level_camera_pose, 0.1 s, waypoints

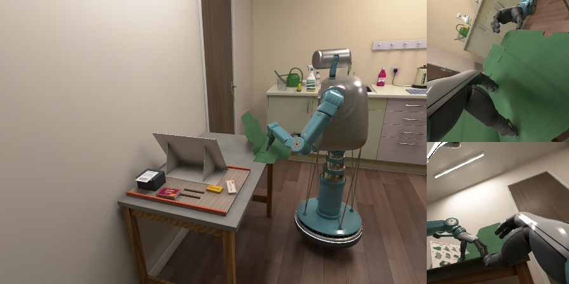R 587 751 1861, -83 0 -55, -34 -79 51, 54, tips 15 13 124, 21 81 125, 4 82 125. L 367 755 1773, -29 95 14, -37 3 -93, 92, tips 14 8 124, 20 -98 126, 4 -99 125. Base. Camera 771, -2 37 93, 100 6 0
R647688715417500445466421551054t500500500i500500500m500500500 L592689693471595514463503407092t500500500i500500500m500500500 B500500500

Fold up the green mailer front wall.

R638688709416500445467420550054 L592692693472595513463501407076t503494501i503499500
